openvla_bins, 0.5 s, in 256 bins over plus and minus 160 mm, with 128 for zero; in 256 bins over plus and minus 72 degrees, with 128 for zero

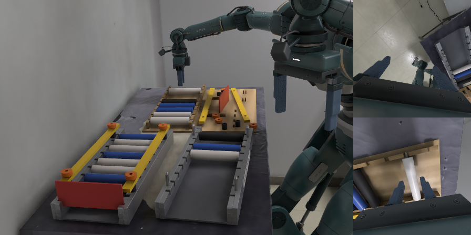R 21 -161 1922, 6 93 35, 15 -36 92, 41. L 235 -6 787, 7 94 35, -52 -26 81, 110. Base. Camera 590, -6 -94 -35

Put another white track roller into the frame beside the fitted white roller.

135 156 137 128 129 128 96 128 128 128 128 128 128 255 128 128 128
